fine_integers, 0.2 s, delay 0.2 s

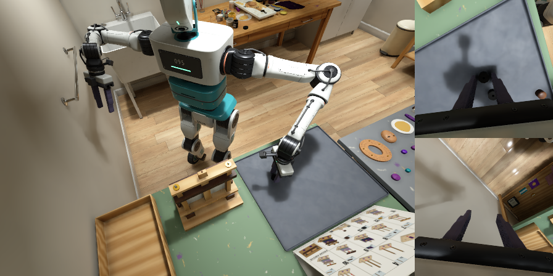R 375 -330 265, 35 0 -94, 0 100 0, 66. L 248 509 31, 0 0 -100, -83 -56 0, 39. Base. Camera 715 474 906, -49 -33 -81, -47 88 -8
37457,-33003,26522,1,27888,-14,6649,24845,50923,3087,-27711,14751,52,3906,0,0,0

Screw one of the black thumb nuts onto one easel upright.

37466,-33010,26543,-1,27887,-18,6649,24947,50913,1941,-27706,14731,4,3906,2,-4,-2
